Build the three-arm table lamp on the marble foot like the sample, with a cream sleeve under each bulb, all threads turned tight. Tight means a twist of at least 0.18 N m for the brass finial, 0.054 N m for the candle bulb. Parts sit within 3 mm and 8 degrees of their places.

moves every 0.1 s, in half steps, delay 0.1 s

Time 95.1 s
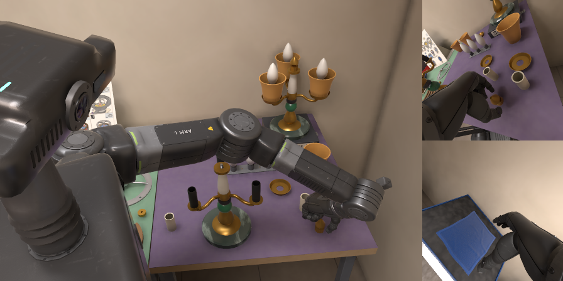C538 R577575225500600500593500537096t515488623i521606624m504606625r487607622l472604602e498573191 L559694400500600500552500415024t515481625i515426625m506457574r490460566l478461560e503619404

Lt500487500i500511500
Lt500498500i500502500
Lt500496498i500505498m500500499r500500499l501500499
Lt501493497i501508497m500500497r500500497l501500497
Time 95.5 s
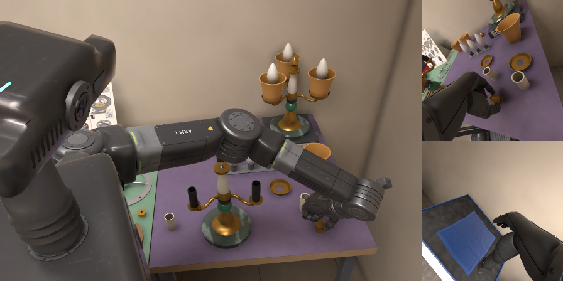C538 R577575225500600500593500537096t515488623i521606624m504606625r487607622l472604602e498573191 L559694400500600500552500415012t515472625i515433626m506457574r490460566l478461560e503619404

Li501507498
Lt501492498i501507499m500500497r500500497l501500497
L498486502m500500497r500500497l501499498
L496466502500502500500m500500497r500500497l501499498
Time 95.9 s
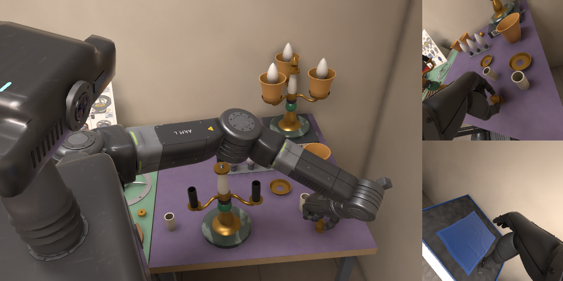C538 R577575225500600500593500537096t515488623i521606624m504606625r487607622l472604602e498573191 L559694399500600500552500415010t515471624i516434625m506457570r490460562l479461556e503619404

L491444505500510500500m500500497r500500497l500500498e493460527
L483434510500522500500
L476436516500532500500m500500497r500499497l500500498
L472448517500538500500
